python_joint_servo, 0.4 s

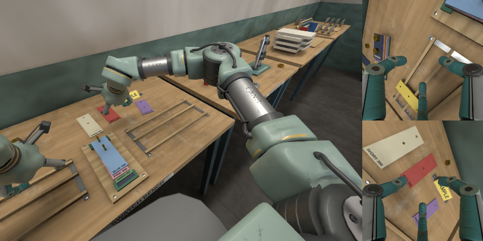R joints 101 25 -102 87 -132 69 -80, 690 -85 89, 61 14 -78, 57 -76 31, 71, tips 0 -44 147, 38 22 147, -38 22 146. L joints 114 36 -111 129 -138 95 -42, 494 164 87, 50 9 -86, -25 -94 -24, 72, tips 0 44 146, 38 -22 146, -38 -22 147. Torso joints 222. Base. Camera 98 -45 465, 63 -40 -67, -53 -85 0
right.servo_j([1.755, 0.439, -1.781, 1.522, -2.302, 1.204, -1.399])
right.gripper.move(0.071)
right.move_thumb(0.000, -0.044, 0.147)
right.move_index(0.038, 0.022, 0.147)
right.move_middle(-0.038, 0.022, 0.146)
left.servo_j([1.989, 0.636, -1.929, 2.252, -2.417, 1.665, -0.737])
left.gripper.move(0.072)
left.move_thumb(0.000, 0.044, 0.146)
left.move_index(0.038, -0.022, 0.146)
left.move_middle(-0.038, -0.022, 0.147)
torso.move(0.222)
base.move(0.000, 0.000, 0.000)

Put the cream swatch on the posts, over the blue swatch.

right.servo_j([1.698, 0.133, -1.770, 1.190, -2.279, 1.186, -1.424])
right.move_middle(-0.038, 0.022, 0.147)
left.servo_j([2.072, 1.015, -2.027, 2.335, -2.410, 1.575, -1.024])
left.move_middle(-0.038, -0.022, 0.146)
